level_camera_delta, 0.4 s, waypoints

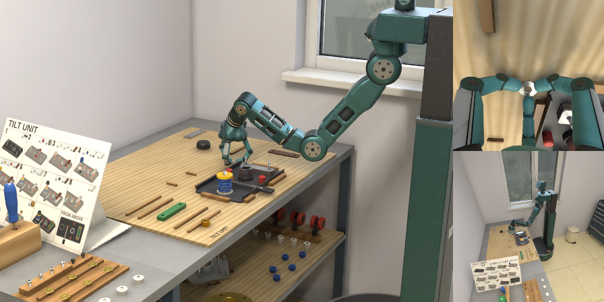R 22 838 2296, 0 100 0, 58 0 -81, 24, tips 0 -21 137, 16 9 137, -18 11 137. Base. Camera 1629, 0 33 95, 100 0 0

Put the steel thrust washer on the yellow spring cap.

R499496500500500500485t500503498i496498497m504497498 B500500500
